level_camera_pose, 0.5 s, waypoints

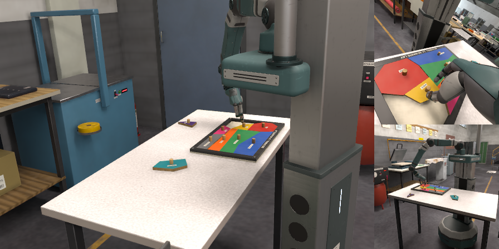R 216 510 1567, 24 97 0, -12 3 -99, 18, tips 15 24 124, 15 70 125, 7 43 74. Base. Camera 1369, -2 32 95, 100 5 0
R554627642524597500488503401018t500500500i500500500m500500500 B500500500

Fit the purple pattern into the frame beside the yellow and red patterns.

R541621648549586514456538419017
